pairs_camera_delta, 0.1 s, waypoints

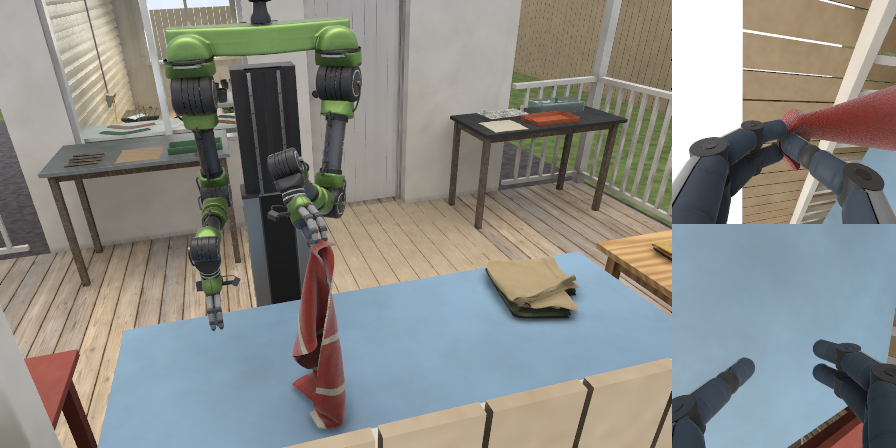R -356 297 1455, 15 99 -4, 19 -6 -98, 50, tips 0 -34 146, 12 33 147, -12 32 147. L -40 37 1139, 43 60 -67, -8 77 64, 0, tips 0 6 142, 12 -6 144, -12 -6 145. Base. Camera 1857, -4 -89 -45

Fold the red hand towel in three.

R: position x=+0 y=+0 z=+0 rotation rx=+0.0 ry=+0.0 rz=+0.0 grip=-1 thumb thumb_x=+0 thumb_y=+0 thumb_z=+0 index index_x=+0 index_y=+0 index_z=+0 middle middle_x=+0 middle_y=-1 middle_z=+0 | L: position x=+23 y=+8 z=+22 rotation rx=+0.1 ry=+0.6 rz=-0.4 grip=+1 thumb thumb_x=+0 thumb_y=-17 thumb_z=-10 index index_x=+0 index_y=+14 index_z=-7 middle middle_x=+0 middle_y=+14 middle_z=-7 | base forward=+0 left=+0 turn_left=+0.0
